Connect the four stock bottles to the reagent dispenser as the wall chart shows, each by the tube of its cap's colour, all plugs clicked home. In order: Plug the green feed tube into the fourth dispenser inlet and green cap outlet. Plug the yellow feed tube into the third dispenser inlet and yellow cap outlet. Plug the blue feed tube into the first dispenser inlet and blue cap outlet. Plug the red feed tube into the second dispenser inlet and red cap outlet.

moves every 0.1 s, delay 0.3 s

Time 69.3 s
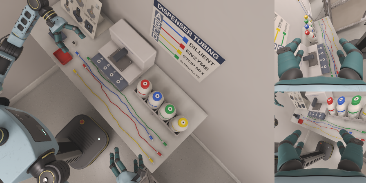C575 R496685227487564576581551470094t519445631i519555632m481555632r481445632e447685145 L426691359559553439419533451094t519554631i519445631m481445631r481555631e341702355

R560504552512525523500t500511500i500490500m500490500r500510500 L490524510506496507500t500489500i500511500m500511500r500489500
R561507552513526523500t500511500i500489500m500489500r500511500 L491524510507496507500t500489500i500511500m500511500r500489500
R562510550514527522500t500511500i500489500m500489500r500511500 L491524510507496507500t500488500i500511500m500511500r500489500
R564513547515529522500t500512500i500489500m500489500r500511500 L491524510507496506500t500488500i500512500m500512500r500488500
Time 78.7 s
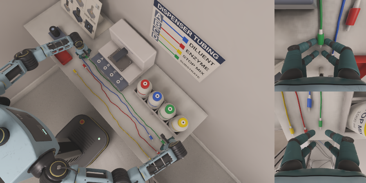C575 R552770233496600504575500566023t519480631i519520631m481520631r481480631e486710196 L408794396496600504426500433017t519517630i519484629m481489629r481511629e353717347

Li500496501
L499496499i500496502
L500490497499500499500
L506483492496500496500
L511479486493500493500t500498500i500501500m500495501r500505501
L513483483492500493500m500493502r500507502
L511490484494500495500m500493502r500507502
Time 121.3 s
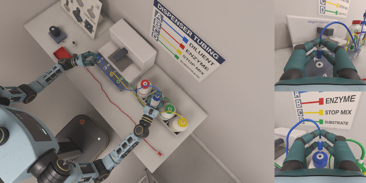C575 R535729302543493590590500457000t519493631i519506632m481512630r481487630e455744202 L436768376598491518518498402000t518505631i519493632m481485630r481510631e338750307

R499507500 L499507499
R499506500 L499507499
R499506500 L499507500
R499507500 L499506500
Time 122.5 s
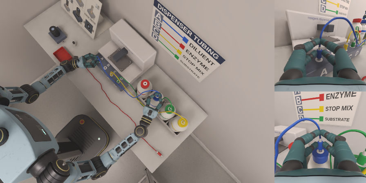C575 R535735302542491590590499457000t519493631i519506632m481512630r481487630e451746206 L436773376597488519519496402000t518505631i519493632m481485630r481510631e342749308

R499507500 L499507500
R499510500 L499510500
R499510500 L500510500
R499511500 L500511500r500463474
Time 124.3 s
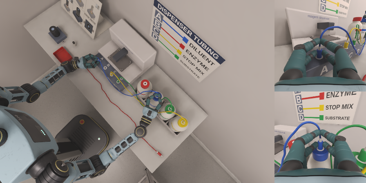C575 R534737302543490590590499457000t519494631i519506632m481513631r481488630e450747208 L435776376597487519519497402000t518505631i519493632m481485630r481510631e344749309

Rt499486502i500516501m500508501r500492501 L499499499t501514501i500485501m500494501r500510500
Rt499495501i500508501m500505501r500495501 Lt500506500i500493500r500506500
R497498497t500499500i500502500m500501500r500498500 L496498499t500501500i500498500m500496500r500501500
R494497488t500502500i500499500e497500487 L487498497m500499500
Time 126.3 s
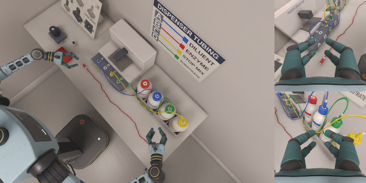C575 R533743251505548587596472510024t519480631i519520631m481520631r481480631e462723168 L406759365588548497480532407024t519520631i519480631m481480631r481520631e295727322

R511521466469484493500e524462505 L500502509506511531500
R510523467469484493500e521465507 L502506511505511531500
R509525467469485493500e518476511 L504509512504512531500
R509528467470485493500 L505514513504513531500
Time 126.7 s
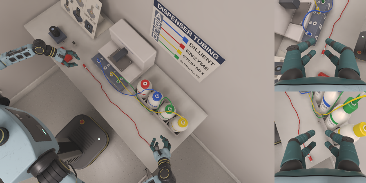C575 R537750238495574567589473537024t519480631i519520631m481520631r481480631e471711168 L405759366566574494457532415024t519520631i519480631m481480631r481520631e300719336

R508531469470485493500 L505518513505513530500
R506532474473486494500 L505522511506512527500
R504531479476487494500 L504524509506511523500
R502527486483491496500 L503524507505508516500
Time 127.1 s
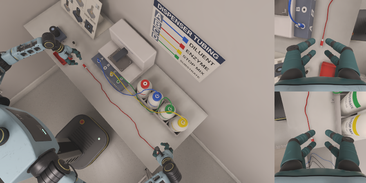C575 R540759227492593536578483560024t519480631i519520631m481520631r481480631e477702171 L406762370536593491438517424024t519520631i519480631m481480631r481520631e316720344

R500524491490494497500 L501521505503505510500
R499515496 L500515502
R498508499498499499500
hold
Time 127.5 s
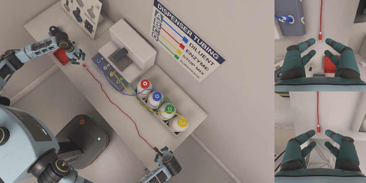C575 R543770218494599508567498574024t519480631i519520631m481520631r481480631e480705176 L407770374508600494426502433024t519520631i519480631m481480631r481520631e332720347

hold
hold
hold
hold
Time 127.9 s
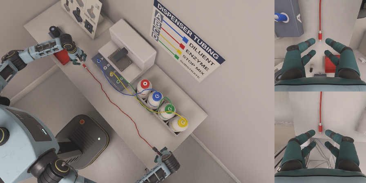C575 R543774217495600504566500575024t519480631i519520631m481520631r481480631e480707178 L407773374503600496424500434024t519520631i519480631m481480631r481520631e334721347

R494505504 L503505495
R489511508 L507513490
R486523511 L510524486500500499500
R485532512500499500500 L511533486
R488540510 L508541489
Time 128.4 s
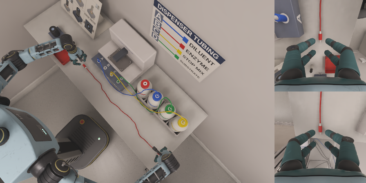C575 R542775218495600504566500575024t519480631i519520631m481520631r481480631e480707178 L408774374504600496424500434024t519520631i519480631m481480631r481520631e334721347

R492542506 L506543492
R495535503 L502536496
R497525501500500499500 L500527498
R498515500 L499516499
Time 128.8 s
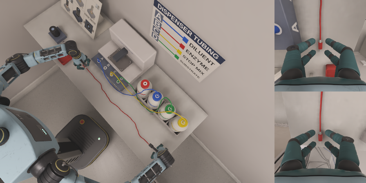C575 R539785222495600504565501576024t519480631i519520631m481520631r481480631e478712179 L411785370504600495424500434024t519520631i519480631m481480631r481520631e337725344

R498509500 L498509500
L498504500
hold
hold
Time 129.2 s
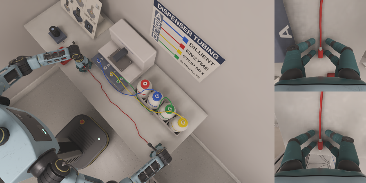C575 R538794222495600504565500576024t519480631i519520631m481520631r481480631e477716182 L412794369504600496424500435024t519520631i519480631m481480631r481520631e340728342

Rt500505500i500496500m500496500r500504500 Lt500495500i500504500m500505500r500496501
R499502500
Rt500505500i500496500m500496500 Li500504500
Rt500505500i500496500m500496500r500504500 Lt500495500i500504500m500505500r500495500
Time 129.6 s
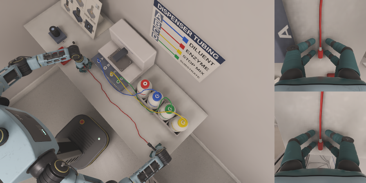C575 R538794222496600503565500576024t519480631i519520631m481520631r481481631e477717183 L412794369505600496424501435024t519520631i519480631m481479631r481520631e340728342

Rt500505500i500496500m500496500r500504500 Lt500495500i500504500m500505500r500495500
Rt500505500i500496500m500496500r500504500 Li500504500m500505500r500495500
Rt500506499i500496500m500496500r500504500 Lt500495500i500504500m500505500r500495500
Rt500505499i500496500m500496500r500504500 L499504500t500495500i500504500m500500499r500499500
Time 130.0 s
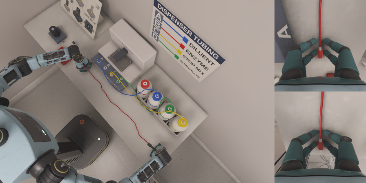C575 R538794222496600503565500576012t519487631i519515631m481517631r481483631e477717183 L412794369504600496425500434013t519514631i519485631m481485631r481517631e340728342

Rt500505500i500496500m500501500r500499500 Lt500495500i500504500m500499500r500500499
Rt500504500i500496500m500501500 Lt500495500i500504500
Rt500505500i500495500 Lt500495500i500505500
Rt500506500i500494500 Lt500494500i500505500r500501501
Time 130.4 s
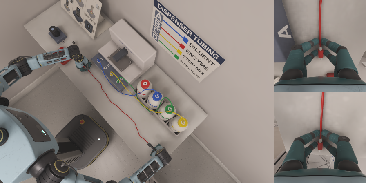C575 R538794222496600503565500576002t519493631i519511631m481515631r481485631e477717183 L412794369504600496425500434003t519508631i519489631m481486631r481516631e340728342

Rt500506499i500493499 Lt500493500i500506500r500502501
Rt500504498i500495498m500499500r500500501 Lt500497499i500503499r500501501
Rt500513493i500480490m500484494r500516494 Lt500487493i500519491m500515494r500486495
Rt500522486i500467479m500471485r500529485 Lt500477486i500533480m500529485r500471486
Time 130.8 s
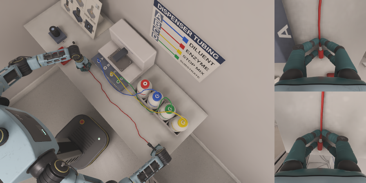C575 R538794222496600504565500576001t518494633i519511633m481515631r481485630e477717183 L412794369504600496424501434000t519506633i519490632m481487631r481517630e340728342

Rt500528481i500460471m500464477r500536477 Lt500471480i500541470m500537475r500462477
Lm500535476
Rr500534478 Li500539471r500464478
Lt500473482
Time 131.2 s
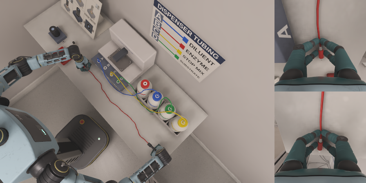C575 R538794222496600504565500576000t518495632i519510632m481513630r481487630e477717183 L412794369504600496424501435000t519505632i519491632m481489630r481515630e340728342

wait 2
R497489502 L501491498
R495477506 L503477497500500499500
R493460512502501500500 L507460495500499498500
R490449517504502500500 L509447495499498495500
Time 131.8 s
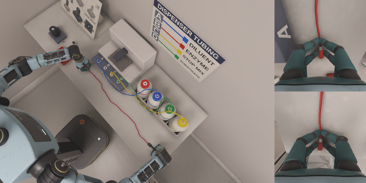C575 R538794222496600504565500576000t518495632i519509632m481513630r481488630e477717183 L412794369504600496424500434000t519504631i519492632m481489630r481515630e340728342

R488441525510506501500 L512439495498494489500
R487438532515509503500 L514436496496491483500
R487437538520513504500e501478485 L515439497494489478500
R487438541523514504500 L516445498493489474500e478496502
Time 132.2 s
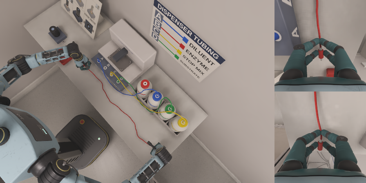C575 R536785225496600505566499575000t519495632i519509632m481513630r481488630e478712179 L414784368506600496425502434000t519502631i519492632m481489630r481515630e338726343

R487441543525515504500 L516452499492489473500
R486445544527516504500 L515458500492490472500
R486449544527516505500 L514464499491490472500
R487452545527516505500 L514468499491490472500
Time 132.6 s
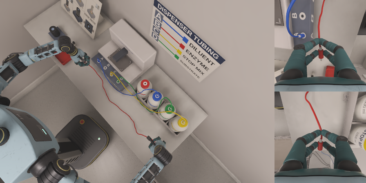C575 R533765237496597524575487565000t519496632i519509632m481513630r481488630e478705173 L420764367528596493434514426000t519502631i519493632m481489630r481515630e333724345

R487454545527516505500 L514473499490489473500
R487457545527516504500 L514476499490488473500
R487459545527516504500 L515480499490487474500
R486461546527516504500 L514483498491485474500
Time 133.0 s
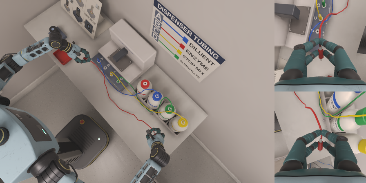C575 R529748253499586551586474545000t519496631i519509632m481513630r481488630e476702169 L426751366557582490450524417000t519502631i519493632m481489630r481515630e326725343

R486463547528516505500 L514487498492483475500
R486465548528516505500 L514491497492482476500
R486467549527517505500 L515495497492481477500
R486469550527517504500 L515499496493480478500
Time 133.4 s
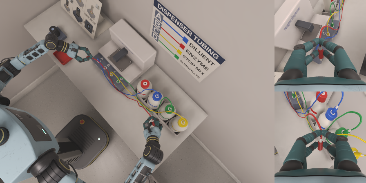C575 R525734268507568573593469520000t519496631i519509632m481513630r481488630e473708169 L431744366579561491469527409000t519502631i519493632m481489630r481515630e321730337

R486472550527517504500e495533525 L515503496494479478500
R486476551527516504500t500524484e490544536 L514507495494479478500
R485480551527516504500 L513512495495479478500
R486485552527516504500 L513518495495479478500
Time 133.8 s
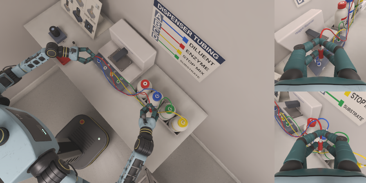C575 R522723285519545587596472493000t519498630i519508631m481513630r481488630e472715173 L437741365592538505496523403000t519502631i519493632m481489630r481514630e320738328

R487493553527517504500 L514528495495479478500
R489503552526517504500 L515537495496480478500
R491516547523515504500 L513546496496484481500
R494526540518512503500 L509549497497488485500
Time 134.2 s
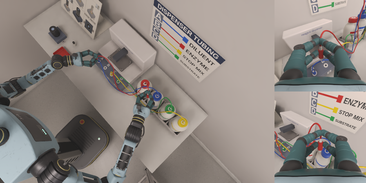C575 R518716301534520592593482469000t519498630i519508631m481513630r481488630e468731186 L442744364595516525523514404000t519502631i519493632m481489630r481514630e324747313

R496529529512507502500 L504544500498492491500
R498526518506504501500 L501534500
R500517508 L500520500
R500508502
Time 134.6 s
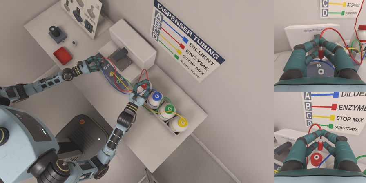C575 R517719317549498587587497451000t519498630i519508631m481513630r481488630e451747209 L447756363591497542542502409000t519502631i519493632m481489630r481514630e328749309

hold
hold
hold
hold
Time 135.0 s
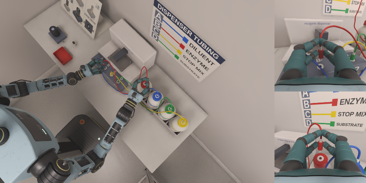C575 R517726321552494585585500448000t519498630i519508631m481513630r481488630e446749214 L448765364589494546546500411000t519502631i519493632m481489630r481514630e329748313

R499501500500500499500 L500500499501500499500
R499503500500500498500 L500503499503500498500
R499505500500500497500 L500505499504500498500
R499507500499500497500 L499507500504500498500
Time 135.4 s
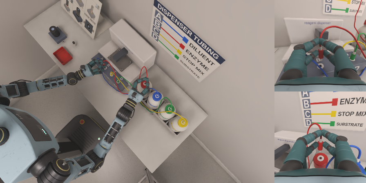C575 R517726322552494585585500448000t518498630i519508631m481513630r481488630e446749214 L448765364589494546546500411000t519502631i519493632m481489630r481514630e329748313

R499507500499500496500 L499508499505500498500
R499507500 L499508500505500497500
R499507500500500497500 L499507500505500497500
R499507500500500497500 L499507499504500497500r500465478
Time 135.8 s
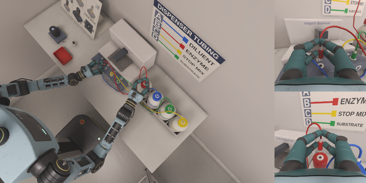C575 R517728322552493585585497448000t518498630i519508631m481513630r481488630e446749213 L448767364588490546546502411000t519502631i519493632m481489630r481514630e330747315

R499507500500500497500 L499507499503500498500
R499507499 L499507499
R499507499 L500507499
R499507499 L500507499
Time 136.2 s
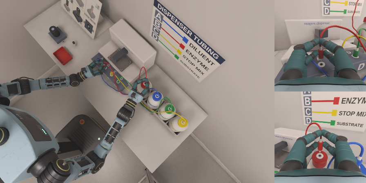C575 R517730322552491585585494448000t518498630i519508631m481513630r481488630e446748212 L448769364588484545546505411000t519502631i519493632m481489630r481514630e332746317

R499507499 L499507499
R499507500 L499507500
R499507500 L499507500
R499506500 L500506499
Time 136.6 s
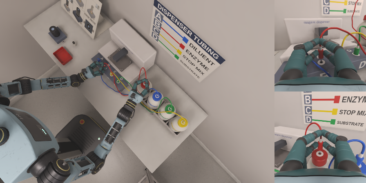C575 R517733322552491585585493448000t518498630i519508631m481513630r481488630e446748212 L448772364588483545546506412000t519502631i519493632m481489630r481514630e334746318

hold
R500503500
hold
hold
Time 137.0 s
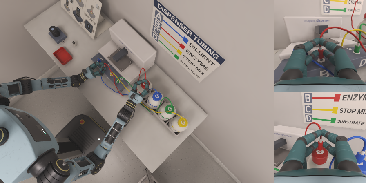C575 R516735322552490585585493448000t519498630i519508631m481513630r481488630e446748212 L448774363588483545546506412000t519502631i519493632m481489630r481514630e335746318

hold
R500504500 L500505500
R500507500 L500508500
R500510500 L500510500
R500511500 L499511500
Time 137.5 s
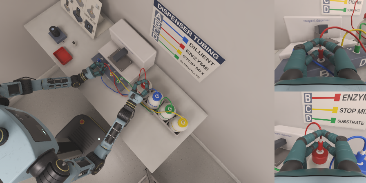C575 R517735322552490585585493448000t519498630i519508631m481513630r481488630e447748212 L448774363588483545546506412000t519502631i519493632m481489630r481514630e336746318

R500512500 L499512500
R501513501 L500512500
L500512500
L501509501
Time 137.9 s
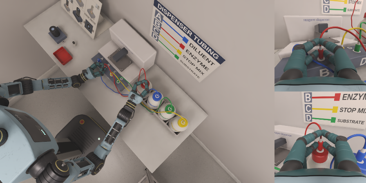C575 R516736322552489585585493448000t519498630i519508631m481513630r481488630e447748211 L447775363588482545546506412000t519502631i519493632m481489630r481514630e337746318

hold
hold
hold
R500505501499500500500t500521486i500466476m500468480r500530481 L500505500500500501500t500479486i500534475m500532480r500468481
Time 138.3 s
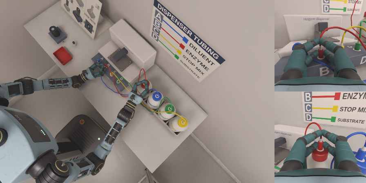C575 R516738322552489585585493448000t519498630i519508631m481513630r481488630e447748211 L447776363588482545546506412000t519502630i519493632m481489630r481514630e338746318

R500502500500500500500t500506495i500483489m500482491r500517492 L499502500500500500500t500494494i500518488m500517491r500481491
R500501500t500488500i500504498m500500499r500499500 L499501500t500512499i500496497m500498499r500499499
Rt500483501i500512500m500507501r500492501 L500500500t500517501i500487500m500491501r500506501
R500500500t500482501i500515501m500507501r500491501 Lt500516502m500491501r500506501
Rt500490501m500507501r500492501 L499499500t500510502m500491501r500506501
Ri500505501m500503501r500497501 Lm500493501
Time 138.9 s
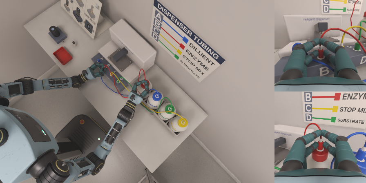C575 R516737322551489585585492448000t519495630i519507630m481514630r481487630e447748211 L447776363588482545546507412000t519505629i519493630m481488630r481515630e338746318

R497498497i500501500m500501500 L497499498t500501500i500498500r500503501
R493497490t500501500i500499500m500499500r500501500 L493499496m500496500r500501500
R488497481 L488499494r500499500
R481495469 L480498490m500498500
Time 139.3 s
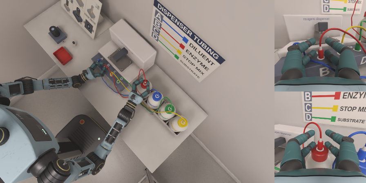C575 R517738322552489585585493448025t519479631i519521631m481521631r481479631e446749211 L448776363588482545546506412023t519520631i519481631m481479631r481521631e337746318

R476492461 L474497487m500500499
R474487457496500502500 L468496483m500501500
R474484459492500506500 L465495482500500500500m500502500
R479483467487501510500e481500479 L467494483498500503500m500502500
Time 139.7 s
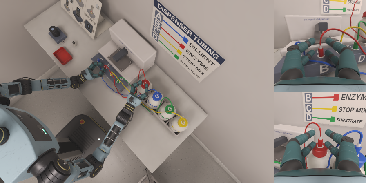C575 R514737317552490585585493448024t519480631i519520631m481520631r481480631e443750206 L445776362588482545546506412024t519520631i519480631m481476631r481521631e333746317

R484484476484501512500e490500491 L471493486495500506500m500503500
R489485482482501514500 L477494488492500509500
R492485485481501515500 L482494490491500510500
R492484486481501515500 L486494491491500511500
